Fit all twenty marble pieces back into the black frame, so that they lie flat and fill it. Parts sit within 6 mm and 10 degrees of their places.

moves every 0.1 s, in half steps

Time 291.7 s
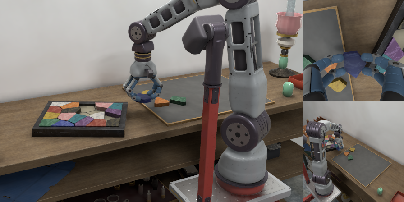C522 R492639597501600501408501462036t518472631i518524631m482527631r482473631e561536550

R438500483499462502500
R438502483500462500500
R437500485500462500500
R437500485500464500500
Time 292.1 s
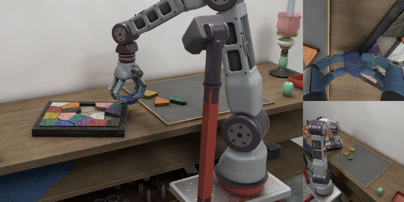C522 R478639594501600501422502437036t518472631i518524631m482527631r482473631e552538553

R438500483500464500500
R438502483499462502500
R437502485499462502500
R437504485500462500500
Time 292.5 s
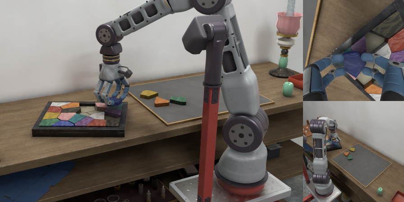C522 R466640591501600501440501420036t518472631i518524631m482527631r482473631e543541555

R440506484500464500500
R447508487499468502500
R457510489499472502500
R473512493500480500500
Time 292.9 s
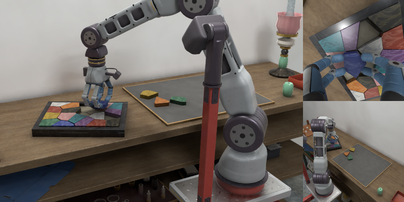C522 R453641588500600501465501406036t518472631i518524631m482527631r482473631e534544556

R486512497500488500500
hold
hold
hold
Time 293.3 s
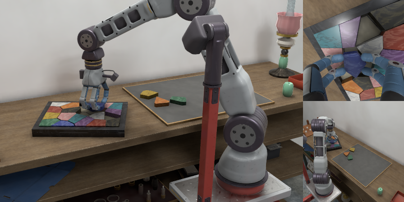C522 R451643587500600501470502405036t518472631i518524631m482527631r482473631e532545557

R502504501499502502500
R504508502498502504500
R506510502
R506508500
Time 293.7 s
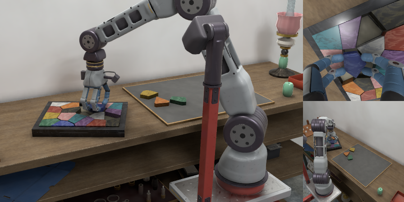C522 R452644588499600501469500405036t518472631i518524631m482527631r482473631e532545557

R506506500
R509502499
R508500501
R504500500
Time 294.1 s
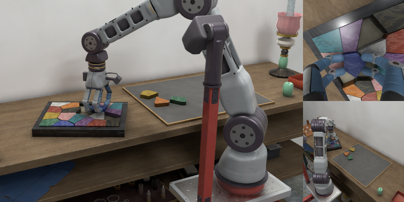C522 R453645588499600501469500405036t518472631i518524631m482527631r482473631e533544557

hold
hold
Rt501507497i499487493m499487495r499511496
Rt500503499i500495498m500495499r500504499
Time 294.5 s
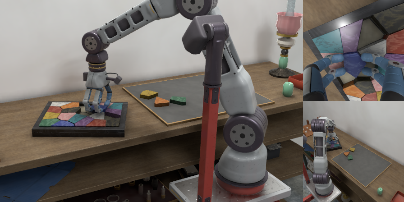C522 R454645588499600501469500405037t518472631i518525631m482527631r482473631e533544557

Rt500499500i500501500m500501500r500500501
Rr500499500
Rt500499500m500502500
Rt500497500i500505500m500503500r500496500
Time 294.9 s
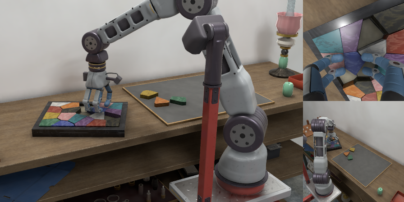C522 R454645588499600501469500405038t518471631i518525631m482528631r482473631e533544557

Rt500497500i500507500m500504500r500496500
hold
hold
hold
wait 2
